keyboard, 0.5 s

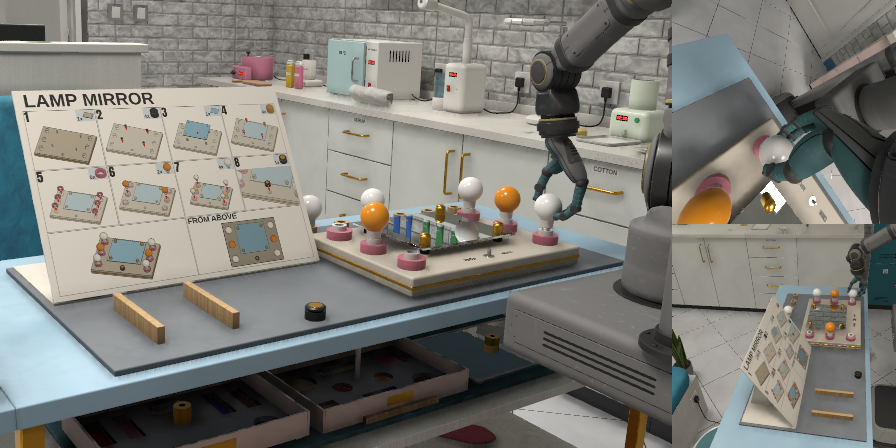R 361 288 1349, -33 89 32, 63 46 -62, 35, tips 13 15 105, 20 62 105, 6 62 105. Base. Camera 1234, 1 24 97, 100 -4 0

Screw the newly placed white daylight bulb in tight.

> a1 x15 thumb 1 -1 1
